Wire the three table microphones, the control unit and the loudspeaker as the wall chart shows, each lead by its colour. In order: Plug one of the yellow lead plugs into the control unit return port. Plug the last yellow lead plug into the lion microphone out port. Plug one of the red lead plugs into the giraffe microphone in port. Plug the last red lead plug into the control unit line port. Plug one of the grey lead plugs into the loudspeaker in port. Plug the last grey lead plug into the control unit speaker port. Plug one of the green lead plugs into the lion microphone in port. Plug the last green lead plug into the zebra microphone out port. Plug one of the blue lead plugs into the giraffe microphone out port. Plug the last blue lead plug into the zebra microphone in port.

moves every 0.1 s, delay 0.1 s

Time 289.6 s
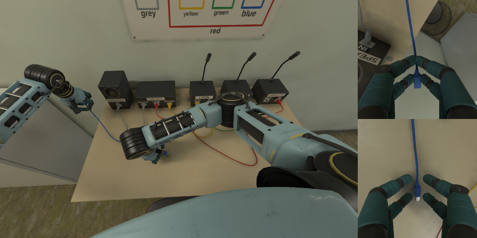C555 R478636306511595529533469589016t519484631i519517631m481517631r481484631e543581318 L392618353487594530416506446000t518502630i519493631m481489630r481511631e390569260 E483555

R500510499t500499500i500500501m500499500r500500501
R501508499t500498501i500502501r500498501
R501505500500501500500
R502502502
R503501505501500500500
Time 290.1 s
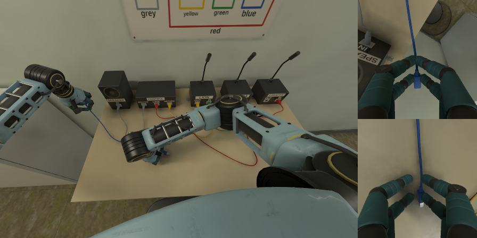C555 R477640306511595529533469589013t519485631i519514631m481514630r481486631e542583317 L392618353487594530416506446000t518502630i519493631m481489630r481511631e390569260 E483555

R504501507m500501501r500499500
R504501508500500500500
R504501508499500501500
R504501507497500501500
R504501507495500502500
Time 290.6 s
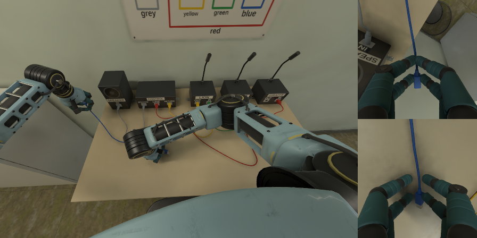C555 R478641309511595529533469589015t519485631i519515631m481516631r481485631e544582317 L392618353487594530416506446000t518502630i519493631m481489630r481511631e390569261 E483555

R504500507493500503500
R504501507490500504500
R504501506488500505500
R503502505487500505500
R503502504487500505500
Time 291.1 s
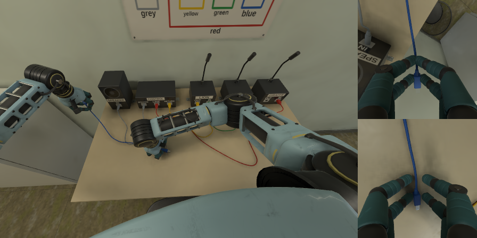C555 R479641312507598518534480592015t519485631i519515631m481516631r481485631e550582318 L392618353487594530416506446000t518502630i519493631m481489630r481511631e390569260 E483555

R502501503488500505500
R502501502490500505500
R501500501493500503500
hold
R501500500
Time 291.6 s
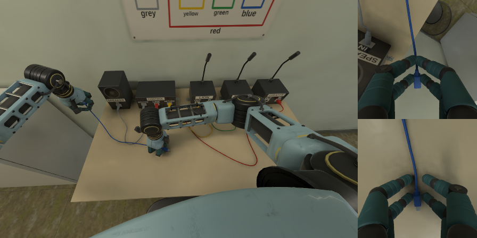C555 R480642313501600502535498594015t519485631i519515631m481516631r481485631e555583318 L392618353487594530416506446000t518502630i519493631m481489630r481511631e390569260 E483555

Rt500505500i500496500m500494500r500505500
hold
Rt500505500i500496500m500494500r500505500
Rt500505500i500496500m500500499r500500499
Rt500505500i500496500m500500499r500500499
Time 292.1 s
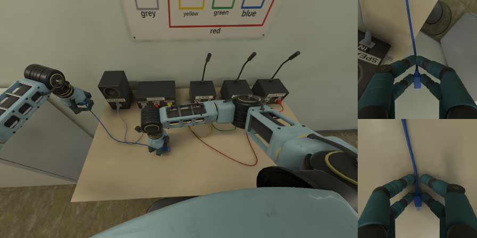C555 R480642313501600501535499594007t519489631i519512631m481513632r481487632e556584318 L392618353487594530416506446000t518502630i519493631m481489630r481511631e390569260 E483555

Rt500505500i500496500
Rt500505500i500496500
Rt500506500i500495500
Rt500506500i500494500
Ri500493499
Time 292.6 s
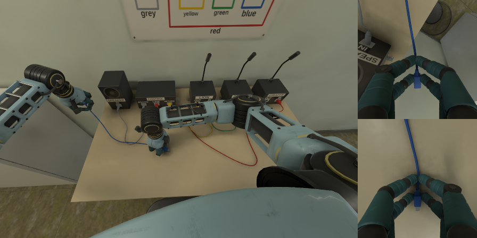C555 R480642313500600501535499594000t519494632i519509632m481514631r481486631e556584318 L392618353487594530416506446000t518502630i519493631m481489630r481511631e390569260 E483555

R501500500t500504498i500492498
Rt500511495i500486494m500489496r500510497
Rt500522487i500470481m500472485r500527486
Rt500531478i500458466m500460472r500539473
Rt500533475i500456462m500459468r500541469
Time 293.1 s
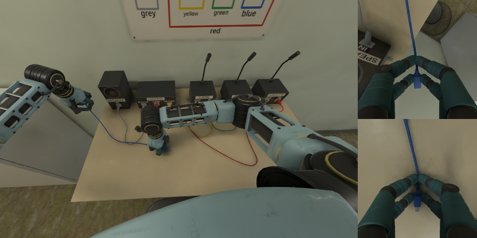C555 R480642313500600501535499594000t519495633i519508633m481512631r481488631e556583318 L392618353487594530416506446000t518502630i519493631m481489630r481511631e390569261 E483555

R501498499t500532476r500540469
R501496499t500531477
R501491499e499493503
R501486499
R501480499
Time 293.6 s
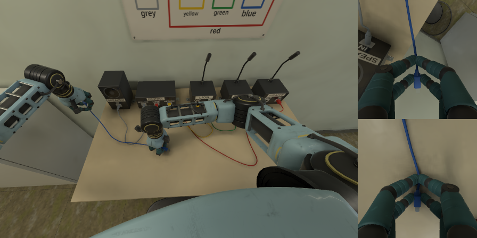C555 R480641313500600501535499594000t519497631i519507632m481511631r481489630e556583318 L392618353487594530416506446000t518502630i519493631m481489630r481511631e390569260 E483555

R501477499
R501482500
hold
hold
hold
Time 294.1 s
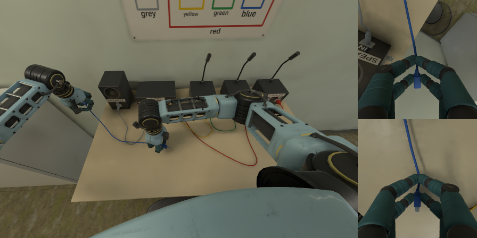C555 R480634313500600501535499594000t519497631i519507632m481511631r481489630e556580320 L392618353487594530416506446000t518502630i519493631m481489630r481511631e390569260 E483555

hold
L505500488499501500500
L509500475497503500500
L514501459496505500500
L518501448494506500500
R501502499 L520502442494507500500
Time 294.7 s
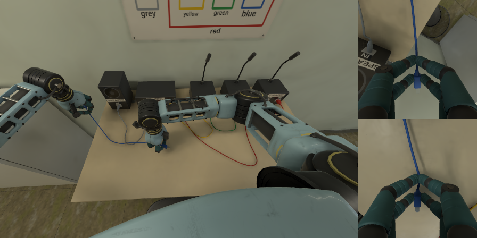C555 R480634313500600501535499594000t519497631i519507632m481511631r481489630e555580319 L394618347488595529414505448000t518502630i519493631m481489630r481511631e387569256 E483555

R501506499 L522502439493507499500
R501510499 L522503438492507499500
R501513499 L522503438492507499500
R501514499 L522503438492508499500
R501514500 L522502438492508499500
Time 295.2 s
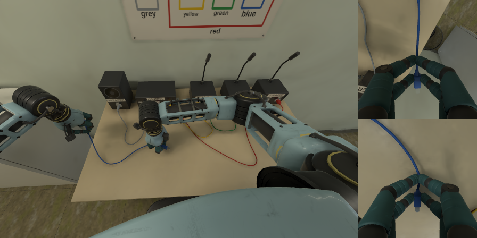C555 R480637313501600501535499594000t519497631i519507632m481511631r481489630e555581319 L403620322491597522410501457000t518502630i519493631m481489630r481511631e380568239 E483555

R501512499 L522502439492508498500
R501511499t500530478i500458464m500460469r500539470 L521502441492507498500
Rt500520486i500468476m500469480r500531480 L518502448493506498500
Rt500500496i500491493m500490494r500510494 L515501458495505499500
Rt500485500i500510499m500507500r500493500 L510501473
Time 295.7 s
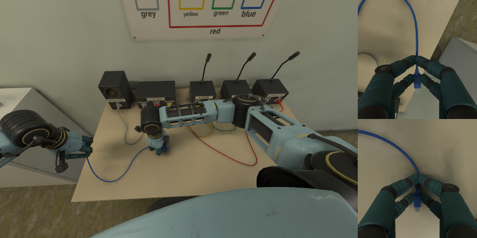C555 R480642313501600501535499594000t519497631i519507632m481511631r481489630e555583318 L412621298494599514406499467000t518502630i519493631m481489630r481511631e376563224 E483555

R501499500t500483500i500514499m500509500r500491500 L506500486498502500500
R501494500t500483501i500517501m500510501r500490501 L502500495
R501488501499500501500t500493500i500509501m500506501r500494501
R502484503495500502500t500499500m500502500r500498500
R503484505489500504500i500499500
